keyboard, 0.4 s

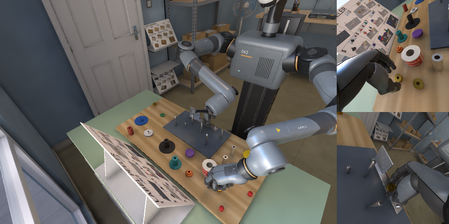R 168 619 652, 0 100 0, 15 -1 99, 24, tips 17 28 123, 26 71 125, 6 66 125, -13 40 67. L 151 607 305, 0 100 1, 99 0 -12, 38, tips 17 -20 124, 26 -74 125, 6 -75 125, -13 -40 67. Base. Camera 662, -4 64 77, 100 6 0

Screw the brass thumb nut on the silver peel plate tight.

R> f1 e2 x18 thumb 1 7 -2 index 0 -1 -1 middle 0 -3 -2 ring 0 0 -2 L> x1
